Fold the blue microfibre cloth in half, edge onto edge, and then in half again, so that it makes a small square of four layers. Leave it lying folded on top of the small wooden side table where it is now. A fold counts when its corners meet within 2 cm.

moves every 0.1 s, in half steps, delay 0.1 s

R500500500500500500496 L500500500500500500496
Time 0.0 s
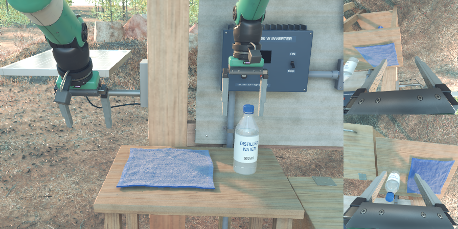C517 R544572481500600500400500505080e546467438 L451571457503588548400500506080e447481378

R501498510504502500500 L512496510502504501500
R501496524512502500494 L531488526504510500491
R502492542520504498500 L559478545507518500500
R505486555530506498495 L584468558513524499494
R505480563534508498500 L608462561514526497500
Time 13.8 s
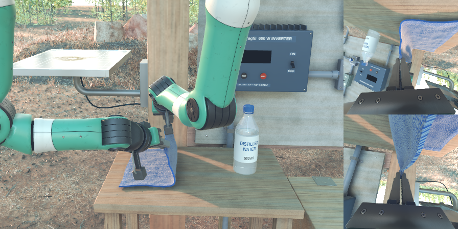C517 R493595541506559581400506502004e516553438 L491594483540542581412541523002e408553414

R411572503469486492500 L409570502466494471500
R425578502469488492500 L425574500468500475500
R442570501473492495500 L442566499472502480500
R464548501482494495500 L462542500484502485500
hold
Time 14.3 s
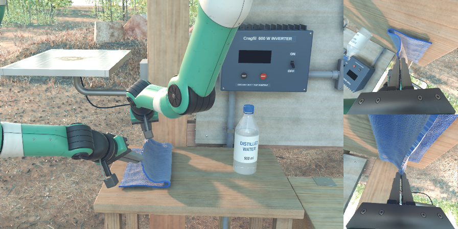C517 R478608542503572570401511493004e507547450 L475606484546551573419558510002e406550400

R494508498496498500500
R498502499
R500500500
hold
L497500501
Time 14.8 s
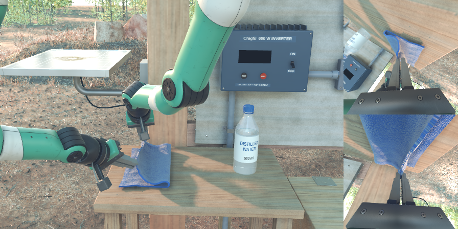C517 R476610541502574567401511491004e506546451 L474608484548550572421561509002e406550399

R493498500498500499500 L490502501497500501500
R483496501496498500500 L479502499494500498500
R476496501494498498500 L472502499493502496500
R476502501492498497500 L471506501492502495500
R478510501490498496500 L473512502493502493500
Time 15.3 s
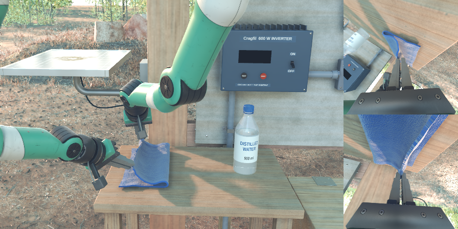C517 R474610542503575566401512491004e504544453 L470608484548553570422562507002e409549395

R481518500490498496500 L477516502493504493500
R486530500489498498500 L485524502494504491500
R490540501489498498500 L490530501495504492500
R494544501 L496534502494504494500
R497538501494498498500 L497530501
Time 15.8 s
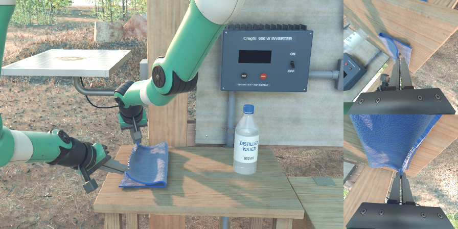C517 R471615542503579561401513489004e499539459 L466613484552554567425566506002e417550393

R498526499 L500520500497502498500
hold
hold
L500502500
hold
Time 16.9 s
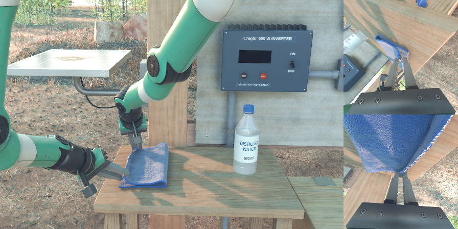C517 R471618542503580559402513488020e497536462 L466616484553554565425566505020e418550394

R496488500500496500500 L493482500502504504500
R493480500501492503500 L490470505504508509500
R494466501502486504500 L486460522506514516500
R500458500504482505504 L485456543509520523504
R519460500505478508500 L484466570512524529500
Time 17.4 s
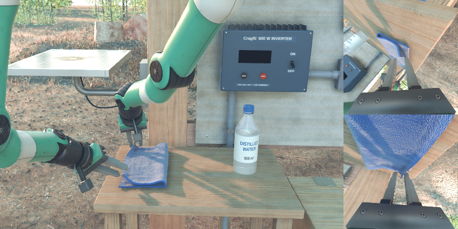C517 R470615542500580560402512484020e501541458 L465611486553555564423562510020e421550393

R540468500505476508507 L487480591513526532507
R559480497505474508500 L491492603514528535500
R567486495506474509503 L497498609514528535503
R569492496506472509500 L496500611514528535500
R569494496506472509503 L496500611514528535503
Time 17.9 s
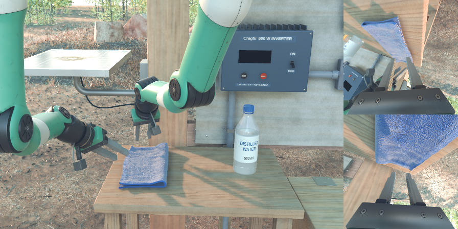C517 R478610541485578561406507468030e513549449 L463608504552561560415543530030e425555410

R570494497507472507500 L496498611514528535500
R570494497507474507503 L496498611514528535503
R569494496507474507500 L497498609514528535500
R566494497506476506500 L498498605513528532500
R557494496506478506500 L497500591512524529500
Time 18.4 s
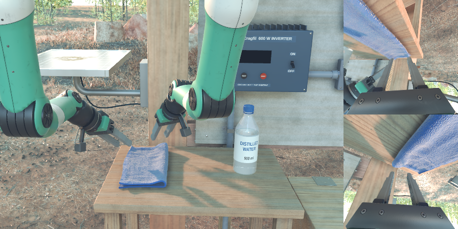C517 R492609540470574560413504452036e522551444 L463608525549567556416520550036e427554434

R546496498504482505500 L497500572509518523500
R530498498502488504500 L497500546506512516500
hold
hold
hold
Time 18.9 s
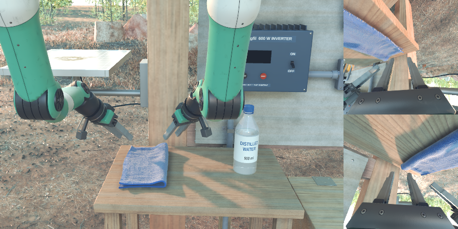C517 R499608540462572558418503443036e525551444 L462608537546570554420506560036e428551444

hold
hold
R486502500497508501500 L501502479499496502500
R471504501494516501500 L503504454500492504500
R450508501492528502500 L505508421498486506500
R436510500490536501497 L505510399500482507497
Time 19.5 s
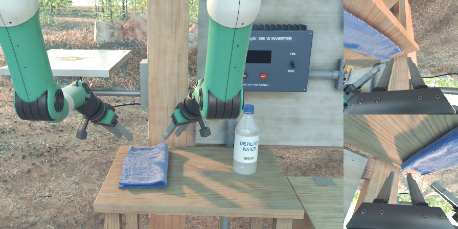C517 R497608540465573559415501447036e523551444 L463608533544571555419505558036e428553438

R425510502489542502500 L507510384499478509500
R421510502489544502500 L507510377499478509500
R418510503488546504500 L508510375499478509500
R418510503486548503500 L507510372499478509500
R418514503486548503500 L507510372499478509500
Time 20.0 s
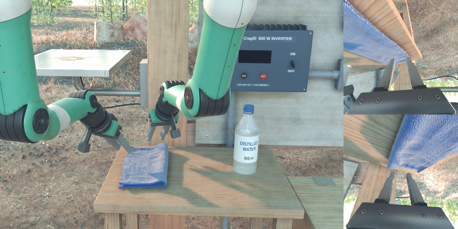C517 R483611540481577560404497473033e514549448 L464610510531574560411500546033e424555415

R422518503486546503500 L506512374499478509500
R434530503491538504497 L506524386500480507497
R448540503493526503497 L504536403500482507500
R467544500496514502497 L502544433
R482538498 L501546461
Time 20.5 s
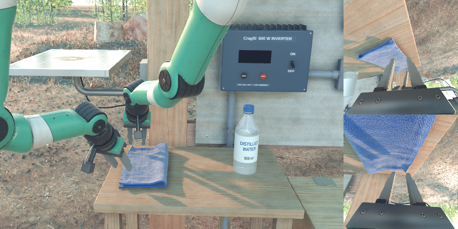C517 R469616541495581558400495499030e501539459 L465615487518576563406494533030e412553407

R492526497 L502534482
hold
hold
L499504497500500500500
hold
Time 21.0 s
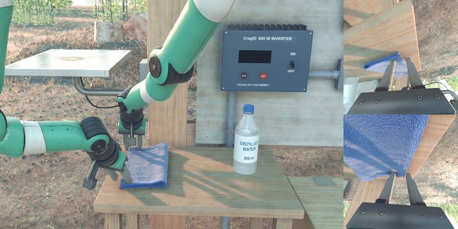C517 R468620541495582558400494500031e498536462 L465620484516576564405494531030e411553408

hold
hold
hold
R504502498500500500490 L501500498500500500490
R507500497500500500490 L505500496500500500484
R510500499500500500490 L508500495
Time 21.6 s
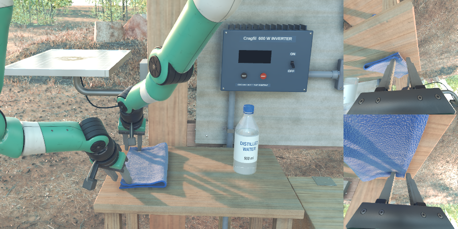C517 R468620541496582558400494500021e498537462 L465620484516575564405494531022e411553408

R510500499497500501490 L509500496499500502492
R512502500498500499490 L511500498
R513500499500500500493 L511500498500500500495
R511500498500500500495 L511500498
R511500498 L510500495
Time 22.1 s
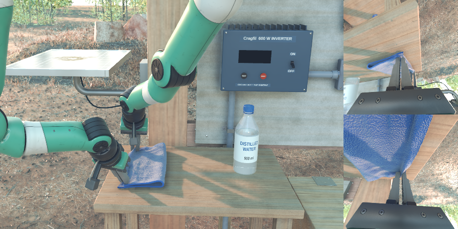C517 R470620541496582557400494500005e500538461 L467619484516575564405494531002e412553409

hold
R506500502
hold
R502500501
hold
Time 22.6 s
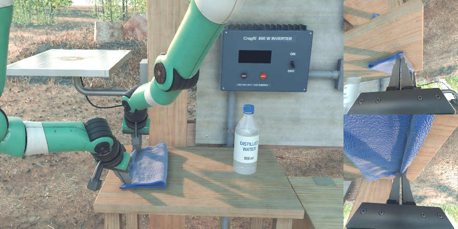C517 R471620541495582557400494500005e501539460 L468619483516575564405494531002e412553410

hold
R512484500504502500500 L513482499507502497500
R524464499511502502500 L525462497517506492500
R541440495518502502500 L545438496527510487500
R554422494522502502500 L558420494538512481500
R564410493527504503500 L570408494543514477500
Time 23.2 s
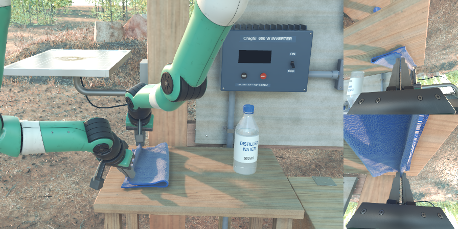C517 R475612541495578563400493501005e507546451 L473612483523566571406495534002e409553411

R573404494528504504500 L580404494544516476500
R581406492528506504500 L590404493541518476500
R588412492526506504500 L595412492538516477500
R585432492518506502500 L591432491531512482500
R573454494512504500500 L578454493520508487500
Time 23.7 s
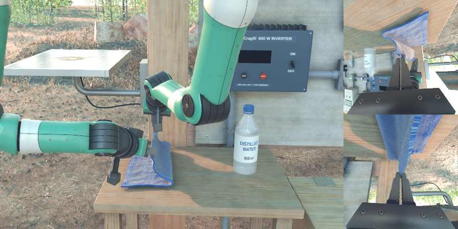C517 R491595539495566575401490503005e518553437 L490595481539541583410499543002e409553416

R547476497 L553476495511504493500
R524490499503502499500 L527488498
L510496499
hold
hold
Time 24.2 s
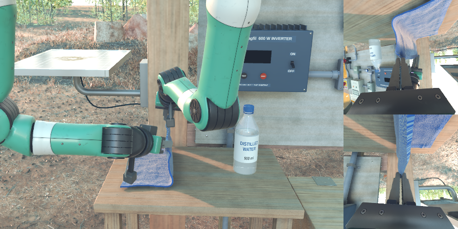C517 R497592539496564576401490503005e520554434 L497591481541535584410499544002e414554418

hold
hold
R500500500
L498500499
R488502500502498501500 L487502499498500496500
R471504498 L471504498494498491500
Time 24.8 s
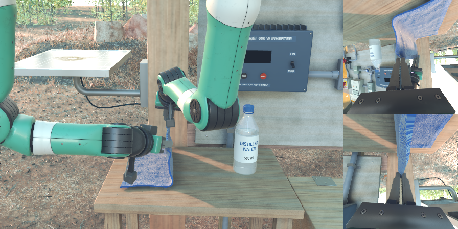C517 R497592538496564576401490504005e520554434 L497591481541535584410499544002e413554418

R447518497497496501500 L449518498484496488500
R430536498493494500500 L433536498476492485500
R425556500484494499500 L425556500468490487500
R425570500479494499500 L426570498463492491500
R434570499478496498500 L434572499464494494500
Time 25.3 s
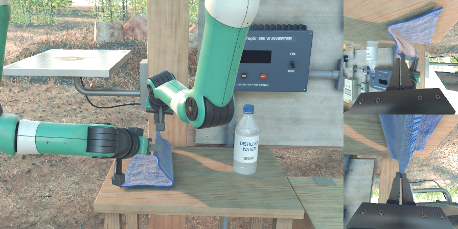C517 R486598538494568573400490501005e516552440 L486597481541543581409512540002e405552413

R446564499479498496500 L447566497467496496500
R466546497 L466546497476498497500
R482526498 L482526498
hold
R498504499
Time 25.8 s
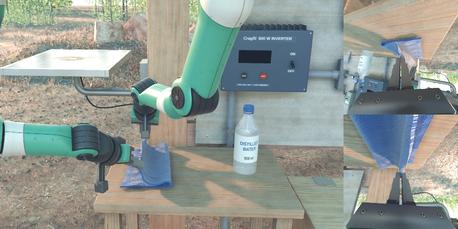C517 R478608538495575566400492501005e510549446 L478607480540556573409521535002e403551407

hold
hold
R488500500496498500500 L484500499496500500500
R478502501494498498500 L469500500491500499500
R468510501491498499500 L455508500486500500500
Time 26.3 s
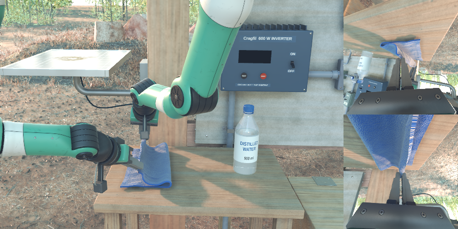C517 R476608538494576565400492500005e510549447 L476608480540557571409522534002e403550406

R467522500489500498500 L453518499482500498500
R474534500488500497500 L464532501482500498500
R482542498488500497500 L476542501482500498500
R489546498489500498500 L487548501487500499500
R496542500 L494544501488500500500
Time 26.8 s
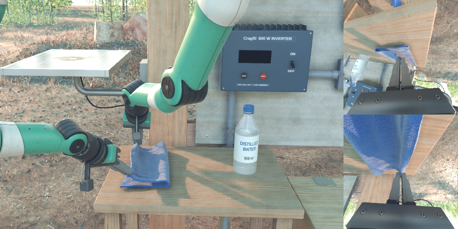C517 R471615538496581559400494501005e505544453 L469613481541565565409526532002e407550398

R498530499496500500500 L498532499
R500516500
hold
L500502500498500499500
hold
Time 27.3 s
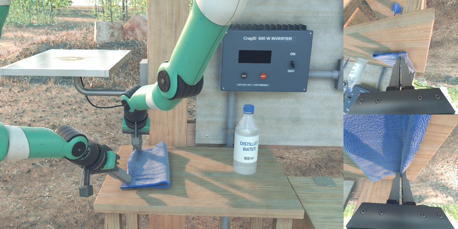C517 R471618538496582557400494501005e503543456 L469617480541567563409527531002e409550399

hold
hold
hold
R500498500500500500518 L498500499500500500520
L498498499
R500496500 L498496499
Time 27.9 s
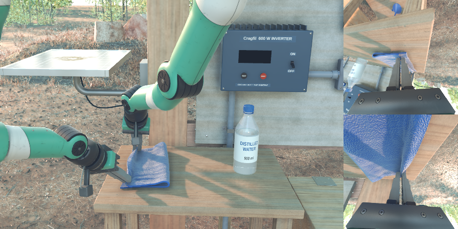C517 R471618538496582557400494501005e503543456 L469617481541567562409527531010e409550399

R498496499500498500500 L498492499
R494488501502494501500 L492478502502504501500
R493478500503488499500 L486464508502508504500
R497462501506480499500 L482456536503512507500
R506452502508472498504 L482458569504516509505
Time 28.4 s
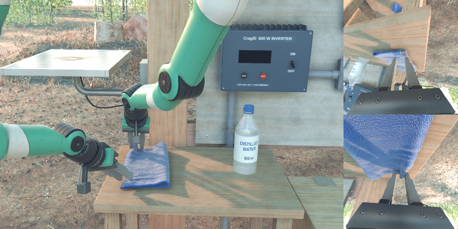C517 R470616538494581558400494497023e505544454 L467614481542567562409526533022e410550396

R529458502511466498500 L487468603505520510500
R552470504511462498506 L491478627509522513508
R569482503514460497500 L491486638509524513500
R576490503514460497504 L490492643509524513503
R579492503514460497500 L489494645508524514500
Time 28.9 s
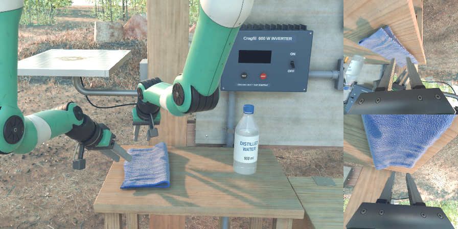C517 R478610538481578560404497474033e515550446 L465609502545568558413519545033e424555411

R579494503514460497503 L488494642508522514503
R579494503512460496500 L490494640508522514500
R574494502511462498500 L491494634506522513500
R564494503511466498500 L492494618504518512500
R553494503510472499500 L494494596504514509500
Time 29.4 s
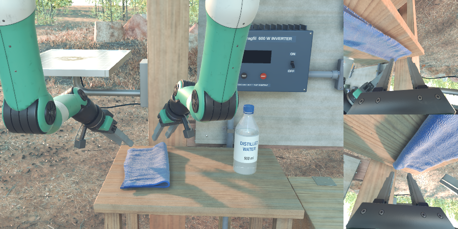C517 R493608539466573559414501449036e523552443 L463608529548569554420509559036e428553439

L495496561503508507500
R519500500504490498503 L497498531502504504503
L498500511501502503500
hold
R500500500
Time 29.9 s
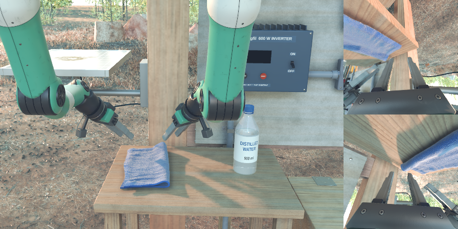C517 R499608539461571558419504441039e525552444 L463608539548570553423505564039e428550448

hold
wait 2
R486514510492498502496 L513514506497502501500
R474530519483494501494 L524530511496506500500
R466550528474490500500 L534552517491510499500
R466562528469488500500 L534564517491512499500
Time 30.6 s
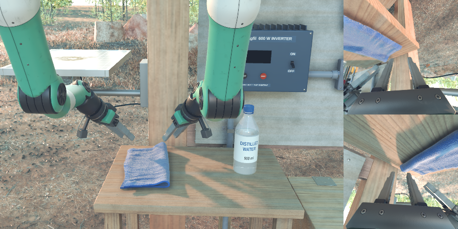C517 R496611541460574554420501439033e524549451 L465610540549571551424506565039e429548452

R474564519471490501500 L524564511490512501500
R485554509476492501500 L514554504493510500500
R493536500 L504536500
hold
L499508497497500501500
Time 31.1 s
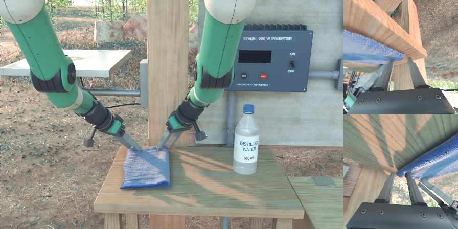C517 R492621544456581539424491435033e523538469 L469620542553573544429509569039e430540466

hold
R500506496
hold
hold
R497506493498500499489 L502504494499500502486
R494506491498500499482 L505506492499500502478
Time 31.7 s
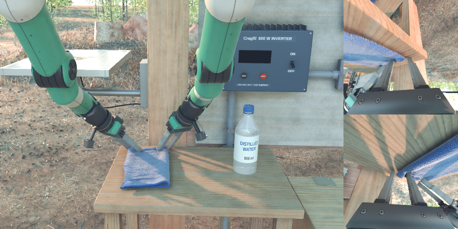C517 R492621544456581539424490435033e523537470 L469621542553573544429510569039e431540466

R493506489 L507506488
R490508486498500499476 L507506488499500502480
R493508489 L506506487
R495508490499500497495 L506508487499500502494
R494508487499500497495 L508508484499500502495
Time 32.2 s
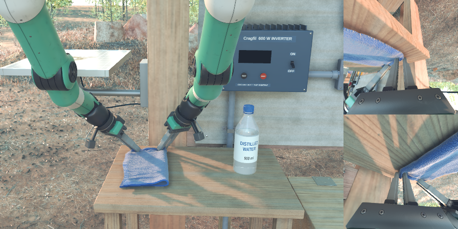C517 R490621543456581538425489435006e522538468 L471620541553573544429510569006e431541464

R494508487 L508508484
L508508484
hold
R498508489498500499490 L503506488499500502490
hold
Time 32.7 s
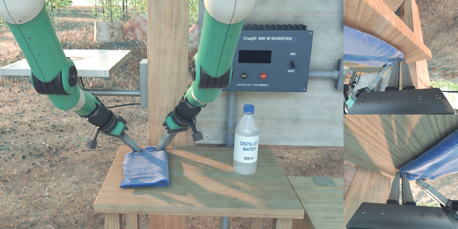C517 R490620543457581539424490435004e522540466 L472620540552573544428510569005e431543462

hold
hold
hold
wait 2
R498498480507498500500 L502496482503504499500
R499484471516496501500 L501482472511506498500
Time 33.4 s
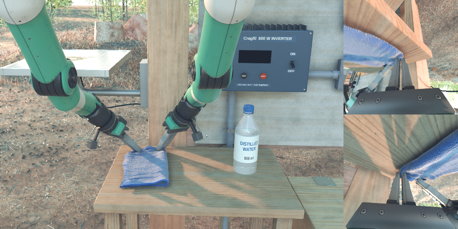C517 R490620543457581539424490435004e522540465 L472620540552573545428509569004e431543460

R499466457528492501500 L501462458519508496500
R499448450537488502500 L500444448528510494500
R499434445543486503500 L500430443533512493500
R501428439547482504500 L501426439536514492500
R500428436547480504500 L501426434536516492500
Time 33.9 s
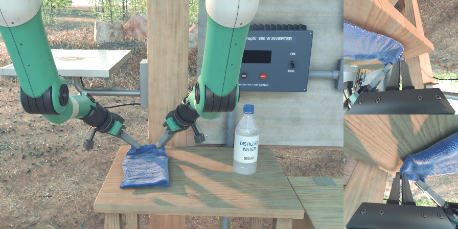C517 R489613535453572551429503430004e524552443 L472612532557564551433501574004e428552441

R500428433548478502500 L502428433536516495500
R499432431548478499500 L502430430535518496500
R498436428545476496500 L502436426534520498500
R500446422542476489500 L503444421534522503500
R499454419540476482500 L503456417532522506500
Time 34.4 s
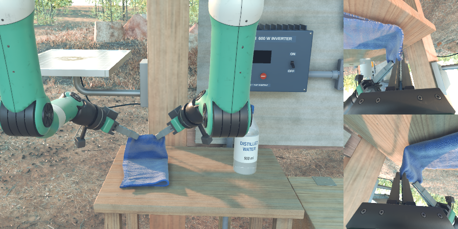C517 R489600522445555563440526425004e526555421 L472599519565550557441485580004e426555422

R500472417538478474500 L502474414530522512500
R500488415533482466500 L501492413527520517500
R499508416529488462500 L501514416523518524500
R501526420524494458500 L502532418518514528500
R501540427521500456500 L502546426515510528500
